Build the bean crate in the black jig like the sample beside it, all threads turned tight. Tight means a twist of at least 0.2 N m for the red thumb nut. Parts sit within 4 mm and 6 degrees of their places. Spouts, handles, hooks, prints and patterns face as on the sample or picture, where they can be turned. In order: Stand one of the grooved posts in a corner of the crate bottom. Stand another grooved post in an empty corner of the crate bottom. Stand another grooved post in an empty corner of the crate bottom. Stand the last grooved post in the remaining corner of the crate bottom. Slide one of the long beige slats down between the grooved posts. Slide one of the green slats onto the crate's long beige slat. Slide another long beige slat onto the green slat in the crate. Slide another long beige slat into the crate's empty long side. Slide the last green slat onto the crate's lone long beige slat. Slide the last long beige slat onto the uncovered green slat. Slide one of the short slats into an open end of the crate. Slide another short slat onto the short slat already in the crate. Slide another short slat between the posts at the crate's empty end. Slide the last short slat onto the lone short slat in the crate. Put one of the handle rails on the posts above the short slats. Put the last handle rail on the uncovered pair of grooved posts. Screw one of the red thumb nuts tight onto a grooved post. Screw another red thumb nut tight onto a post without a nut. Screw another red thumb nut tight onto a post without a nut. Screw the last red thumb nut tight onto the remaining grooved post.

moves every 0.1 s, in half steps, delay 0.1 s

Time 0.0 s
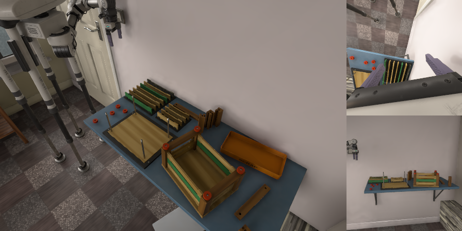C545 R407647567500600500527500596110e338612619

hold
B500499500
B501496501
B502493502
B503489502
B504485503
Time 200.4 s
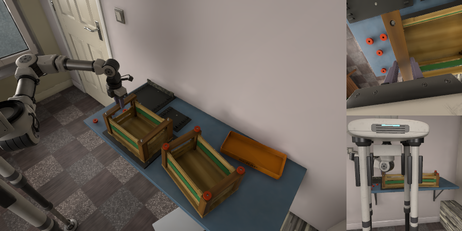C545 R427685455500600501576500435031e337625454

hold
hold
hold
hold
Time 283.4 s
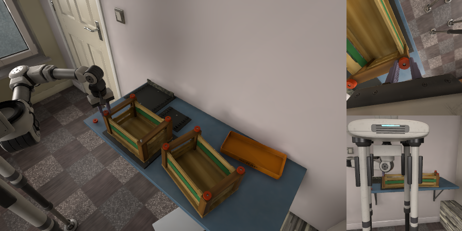C545 R412684438499600500410500457027e324638451

R500500500500620500500e497484497
R500500500498620499500e493482496
R500500500498618499500
R500500500500618500500
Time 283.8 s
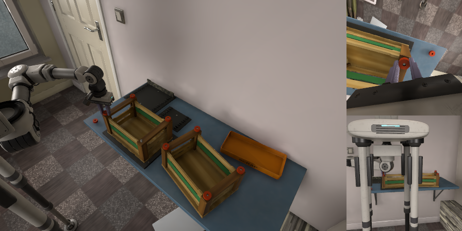C545 R412684438500600500408500540027e324637451

R500500500500620500511
R500500500500620500500
R500500500500612500500
R500500500498572499500
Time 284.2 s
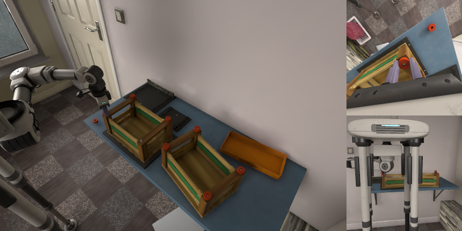C545 R412684438500600500470500595038e325641451

R500500500498528499500
R500500500
hold
hold
hold
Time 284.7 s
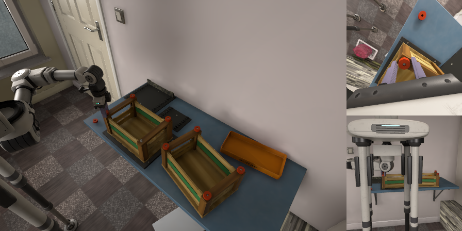C545 R412684438500600500491501600038e325642451

hold
R500500500500494500500
R500500500500456500500
R500500500500414500500e491462495
R500500500500394500500e491442492
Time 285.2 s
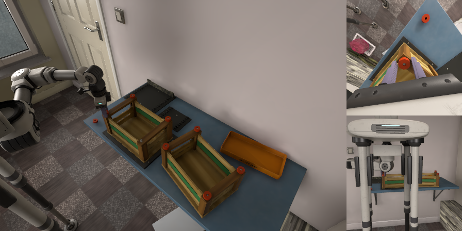C545 R412684438501600500461500592038e324639451

R500500500500390500500
R500500500500388500500
R500500500500388500462
R500500500500388500500
